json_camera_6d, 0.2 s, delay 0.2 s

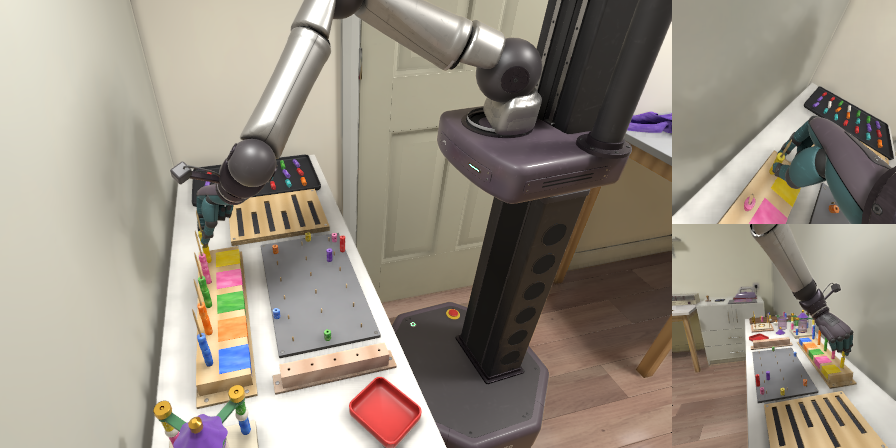R -261 22 856, -29 86 42, -48 -51 71, 1, tips 15 35 125, 16 57 126, 7 45 64, -10 43 57, -22 41 52. Base. Camera 611, -1 -81 -59
{"arm": {"position": [-0.261, 0.022, 0.856], "rotation": [-0.828, -0.003, -0.560, -0.481, -0.510, 0.713], "gripper": 0.001, "thumb": [0.015, 0.035, 0.125], "index": [0.016, 0.057, 0.126], "middle": [0.007, 0.045, 0.064], "ring": [-0.010, 0.043, 0.057], "little": [-0.022, 0.041, 0.052]}, "base": [0.000, 0.000, 0.000]}

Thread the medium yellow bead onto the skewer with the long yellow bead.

{"arm": {"position": [-0.261, 0.027, 0.859], "rotation": [-0.828, -0.004, -0.561, -0.481, -0.511, 0.713], "gripper": 0.000, "thumb": [0.016, 0.043, 0.122], "index": [0.017, 0.048, 0.124], "middle": [0.007, 0.045, 0.064], "ring": [-0.010, 0.042, 0.058], "little": [-0.021, 0.041, 0.052]}, "base": [0.000, 0.000, 0.000]}
